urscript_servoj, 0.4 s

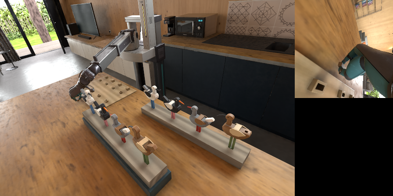R joints -26 84 261 -46 -74 38, 799 213 953, -12 -49 -86, 97 -24 0, 0, tips 15 35 121, 16 61 122, 7 35 83, -8 31 75, -17 31 66. Torso joints 708. Base. Camera 1129 1298 1541, -58 -61 -54, -67 73 -11
servoj([-0.4542, 1.4706, 0.261, -0.8060, -1.2958, 0.6717])
rq_move(255)
set_thumb([0.015, 0.035, 0.121])
set_index([0.016, 0.061, 0.122])
set_middle([0.007, 0.035, 0.083])
set_ring([-0.008, 0.031, 0.075])
set_little([-0.017, 0.031, 0.066])
set_torso([0.708])
set_base([0.000, 0.000, 0.0000])

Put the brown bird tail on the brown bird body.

servoj([-0.4547, 1.4799, 0.261, -0.8048, -1.3029, 0.6645])
set_thumb([0.016, 0.040, 0.120])
set_index([0.017, 0.055, 0.121])
set_middle([0.007, 0.033, 0.078])
set_ring([-0.008, 0.029, 0.069])
set_little([-0.016, 0.031, 0.062])
set_base([0.000, 0.000, -0.0001])
